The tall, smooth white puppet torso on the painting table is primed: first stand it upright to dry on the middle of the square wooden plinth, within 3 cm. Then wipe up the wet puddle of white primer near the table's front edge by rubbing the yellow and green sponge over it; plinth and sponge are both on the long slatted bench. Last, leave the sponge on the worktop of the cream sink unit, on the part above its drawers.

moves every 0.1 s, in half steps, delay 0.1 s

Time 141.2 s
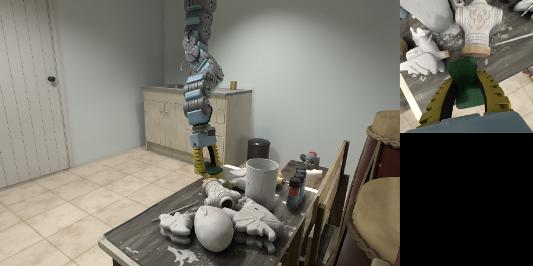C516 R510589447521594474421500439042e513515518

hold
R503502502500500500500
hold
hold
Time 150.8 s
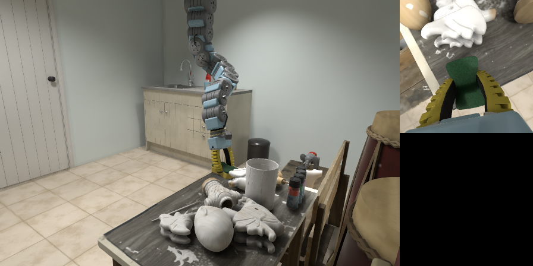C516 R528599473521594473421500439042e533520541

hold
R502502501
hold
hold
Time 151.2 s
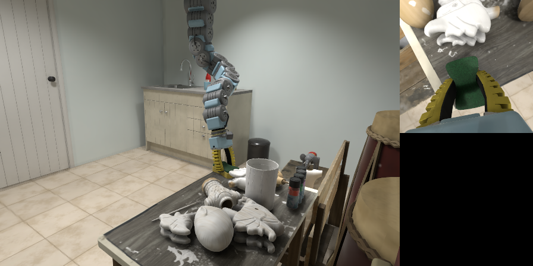C516 R528600474521594473421500439042e535520542

hold
hold
hold
R501492503
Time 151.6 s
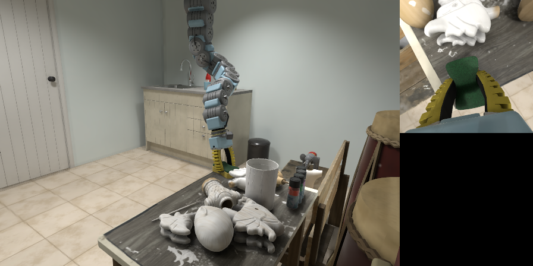C516 R528600474521594473421500439042e535520542

R501478503500502500500
R501460503500504500500
R503442502500506500500e517478511
R517428499500510500500e526470512
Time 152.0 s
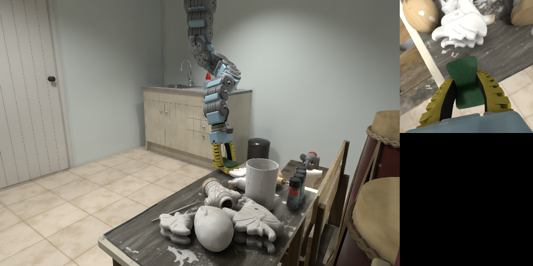C516 R528593475520594472420500440042e537517543

R531420496502512501500e537456510
R554430495503514499500e537466512
R565442492502516501500e531490518
R573448491500516500500e530500517
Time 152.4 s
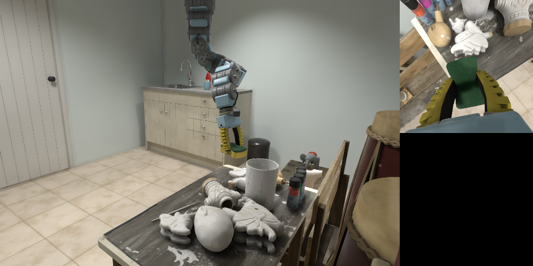C516 R537577474518594471414500449042e544510546

R580448490500516500500e537488512
R583448490500518500500e542480506
R584446488500518500500e538482501
R579448492500518500500e539478499
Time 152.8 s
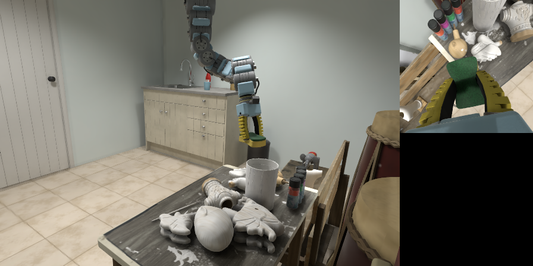C516 R555565472513594469408500461042e552507549

R580448490500518500500
R580450490500516500500
R580448490498516499500
R572452492498516499500
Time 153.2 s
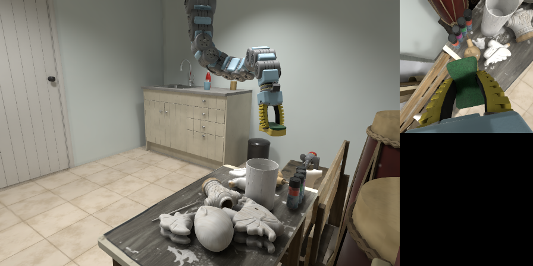C516 R573553470509594467404499473042e561501548

R557462494501512498500
R541474496501508498500
R525484498
R512492500500502500500
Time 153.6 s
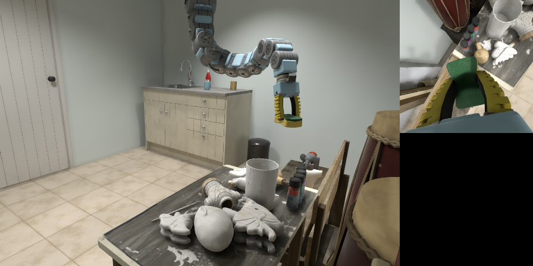C516 R584546469506594467402500482042e568494546

hold
hold
hold
hold
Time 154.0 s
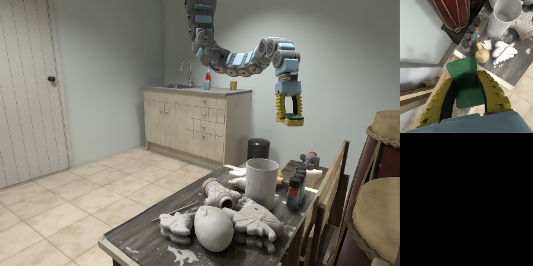C516 R585545469505594467402499482042e568494546

B500500502
B501500505
B501501509
B501503514
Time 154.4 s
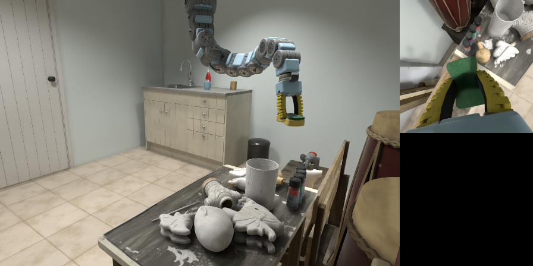C516 R587545470506594467402500481042e569494546

B503504519
B504504523
B504505526
B504506530
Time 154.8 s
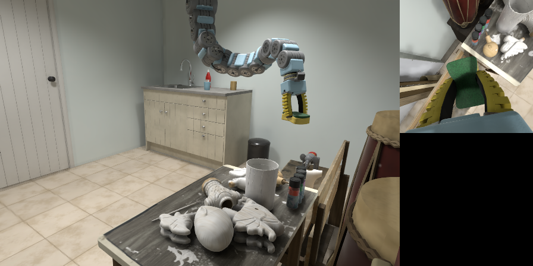C516 R595545479508594467403500475042e572494553

B506508535
B508509539
B509510543
B511511546
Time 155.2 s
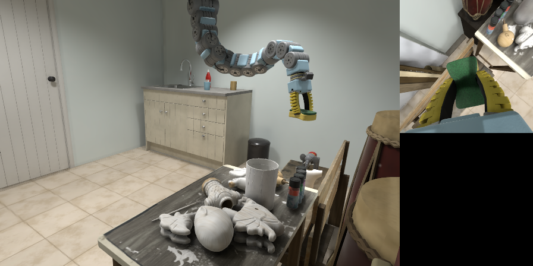C516 R610545498512594468407500464042e578494567

B513512550
B515514553
B518515556
B521516559
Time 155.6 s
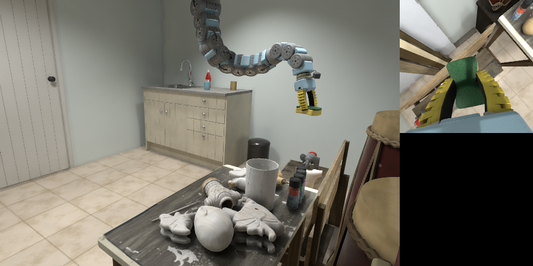C516 R629545527516594471413499450042e586494590

B524517563
B528517566
B531517568
R502500501501500498500 B535517571
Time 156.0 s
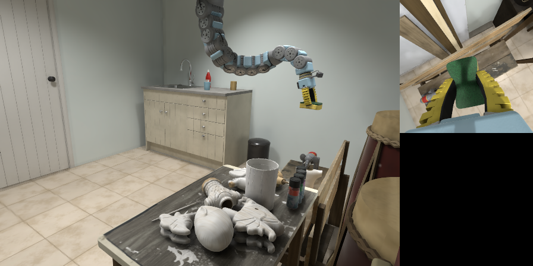C516 R650545568522594474425499434042e595494621

B539516573
B542516575
B546514577
B549511579
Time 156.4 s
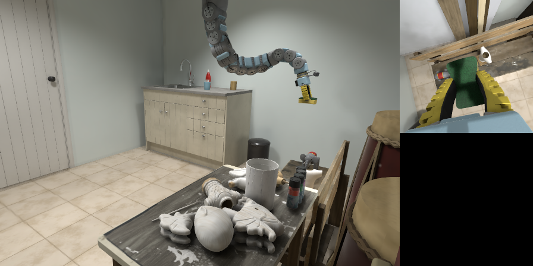C516 R667545622528594481442500418042e601493659

B552509580
B555505582
B557502583
B559499584
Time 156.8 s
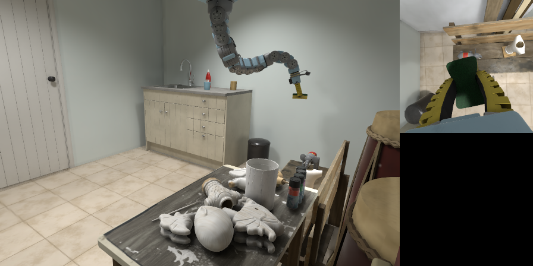C516 R678545674531594487461500408042e605493702

B560495584
B560491584
B560486585
R501500498 B558482585
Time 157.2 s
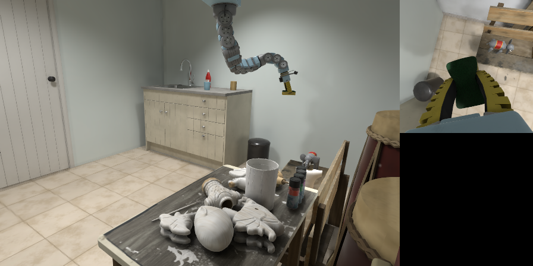C516 R681545745534594497490500400042e603493745

R501500498 B556479584
B554476584
B552473584
B548470583
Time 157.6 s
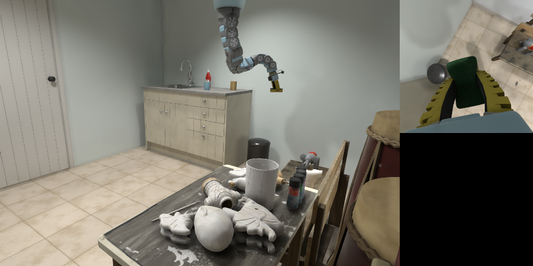C516 R672545803533594506517500401042e597493782

B544468581
B541467580
B537466579
B532466577
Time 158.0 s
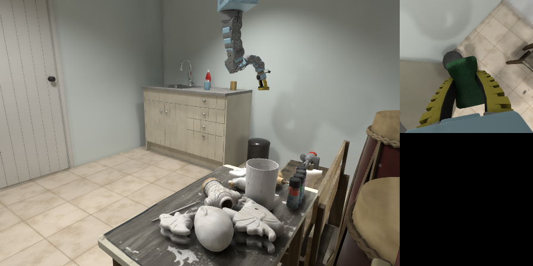C516 R655545849531594514541500409042e587493811

B528467575
B524468572
B521468570
B518470568
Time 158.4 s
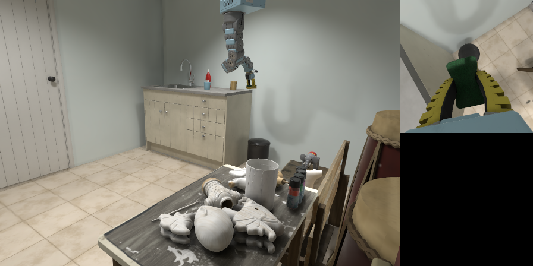C516 R633545881527594521561500421042e574493830

B514472566
B511474562
B509477559
B507479556
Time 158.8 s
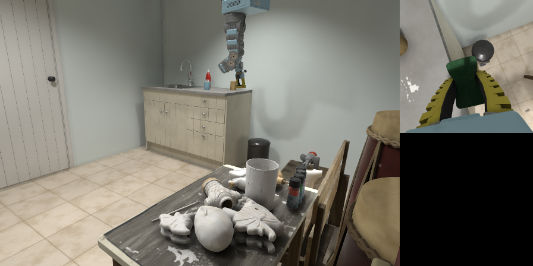C516 R609545900522594526575500434042e561494839

B505481553
B504483549
B503485546
B502487542
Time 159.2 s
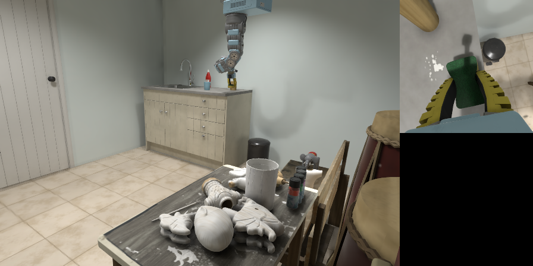C516 R587545909518594529585500447042e550494841

B501490538
B501491534
B501493530
B500494526
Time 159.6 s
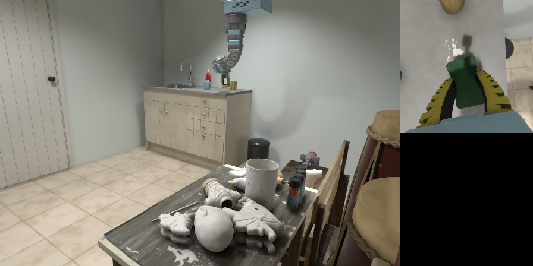C516 R571545911514594531590500457042e541494839

B500495522
B500496517
B500497513
B500498509
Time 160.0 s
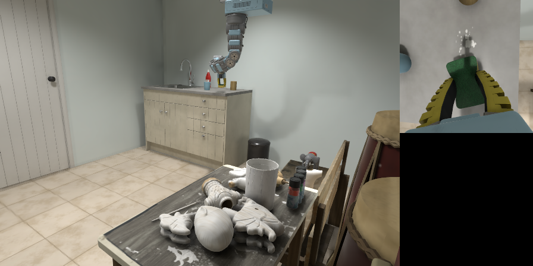C516 R562545911512594532593500463042e536494837

B500499505
hold
hold
hold
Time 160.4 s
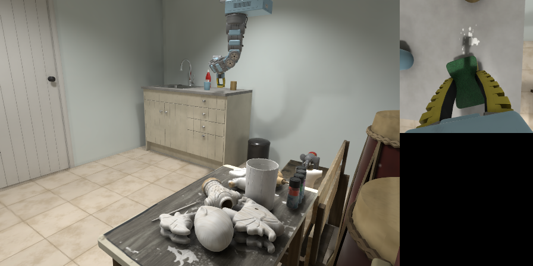C516 R560545911512594532593500464042e535494837

hold
hold
R500506500
R500516500
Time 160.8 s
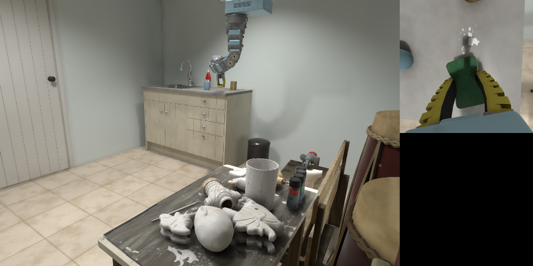C516 R560545911512594532593500464042e535493837

R500530500e508522498
R500538500e509530494
R501540498
R498536499
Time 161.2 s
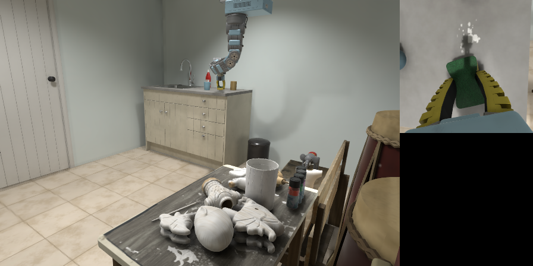C516 R560552911512594532593500464042e536498836

R498526499
R501516498
hold
hold
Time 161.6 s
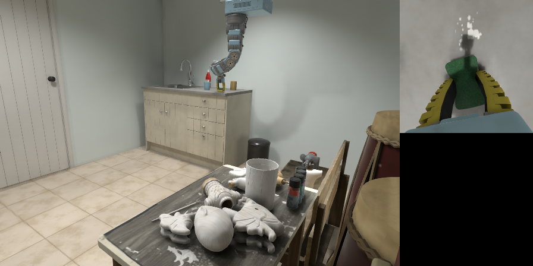C516 R560557911512594532593500464042e537501835

hold
R500502500500500500536
hold
hold
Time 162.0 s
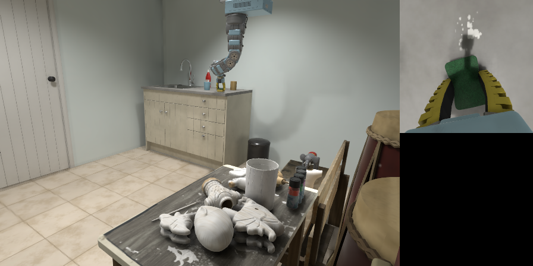C516 R560557911512594532594500465058e537501835

hold
hold
hold
R499496497
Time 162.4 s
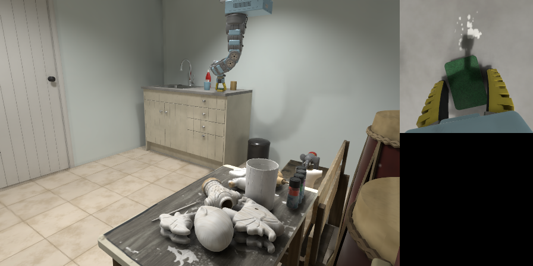C516 R560557911512594532593500465077e538501835

R499488494
R497474491500500500505
R494458487
R490442482498500499507
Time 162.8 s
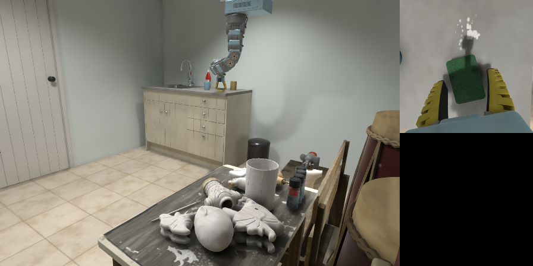C516 R560553909511594532593501464083e536500834

R489428476
R489428476498500499504
R491438477
R493452486
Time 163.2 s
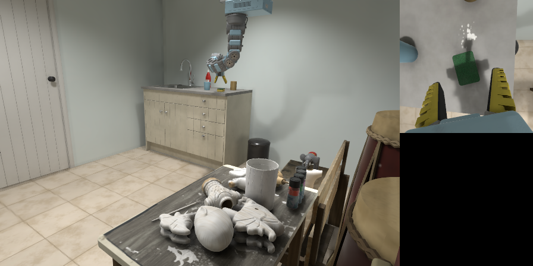C516 R557537904511594533594501465091e530491832

R494468491
R499482494
hold
hold
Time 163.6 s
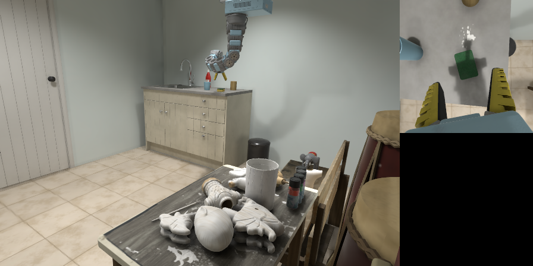C516 R557531902512594532594501465091e527487831

hold
hold
hold
hold
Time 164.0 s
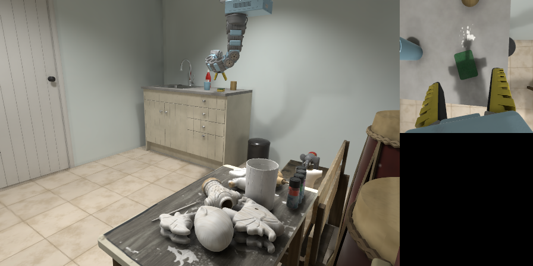C516 R557531902512594532594500465091e527487832

hold
hold
hold
hold
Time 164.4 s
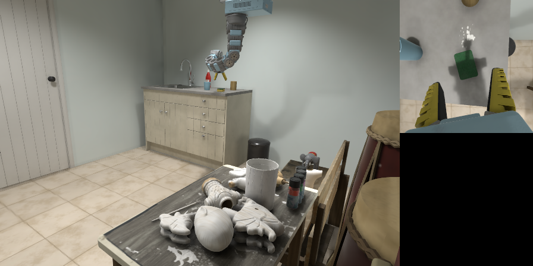C516 R557531902512594532594500465091e527487832

hold
hold
hold
hold
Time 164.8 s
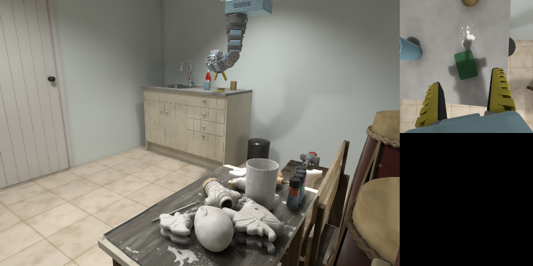C516 R557531902512594532594500465091e527487832

hold
hold
hold
hold
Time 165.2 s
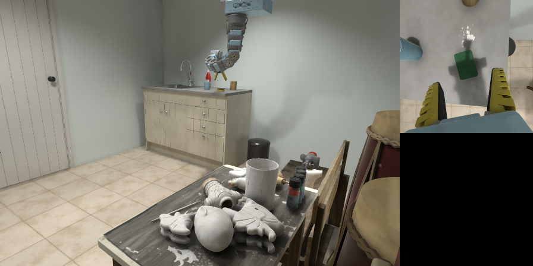C516 R557531902512594532594500465091e527487832

done
